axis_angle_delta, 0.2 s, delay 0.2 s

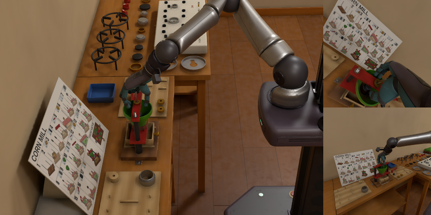R 589 27 187, 0 0 -100, 100 -3 0, 43, tips 15 18 124, 24 76 125, 6 76 125, -10 40 66, -22 39 59. Base. Camera 390 1398 1279, 6 -78 -63, -100 -4 -5

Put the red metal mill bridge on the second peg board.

position: 0.0 -0.1 0.0; gripper: 3.6; thumb: 0.0 0.5 0.0; index: 0.0 -0.5 0.0; middle: 0.0 -0.5 0.0; ring: 0.0 0.0 0.0; little: 0.0 0.0 0.0
base: 0.0 0.0 0.0
